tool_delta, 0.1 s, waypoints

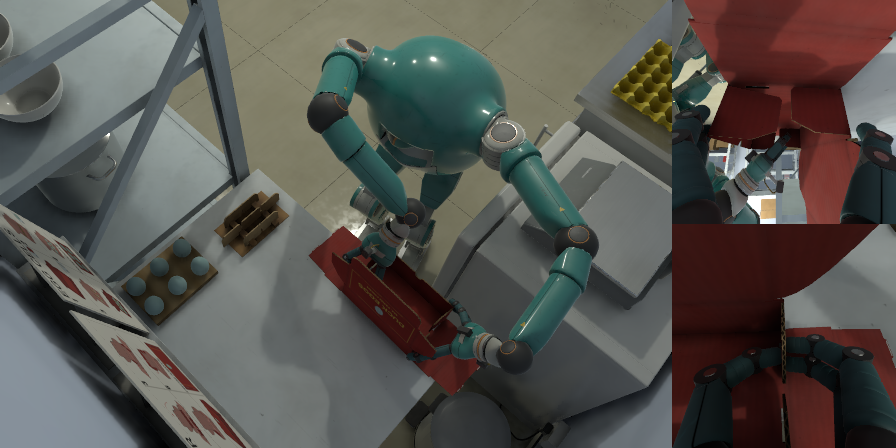R 90 1351 524, -54 71 -45, -68 -6 73, 0, tips 0 -9 129, 12 7 130, -12 6 131. L 277 1322 391, -55 71 44, -67 -6 -74, 126, tips 0 88 138, 12 -84 140, -12 -85 140. Base. Camera 1376, 3 89 45, 100 -4 0

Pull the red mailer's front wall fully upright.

R496500503500499500500t500511493i500490497m500484485 L498500519500495501499t500488507i500511506m500499499 B500500500
